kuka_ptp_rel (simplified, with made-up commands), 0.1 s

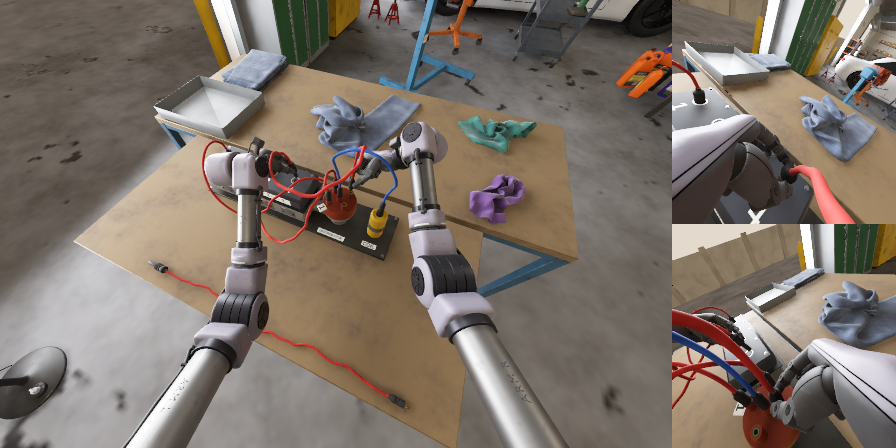R joints 61 -4 51 43 -90 13, 684 -55 185, -41 64 -65, 91 35 -23, 3, tips 15 33 124, 21 57 125, 5 45 63, -12 43 56, -28 40 51. L joints 46 -5 76 15 -74 56, 739 141 192, 24 -75 -62, -86 -46 23, 5, tips 8 -31 124, 21 -58 125, 5 -45 63, -12 -43 56, -28 -40 51. Torso joints 399. Base. Head 0 59. Camera 228 0 697, 51 0 -86, 0 -100 0

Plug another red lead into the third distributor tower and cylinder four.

R: GRIP(0.0)
L: GRIP(0.0)
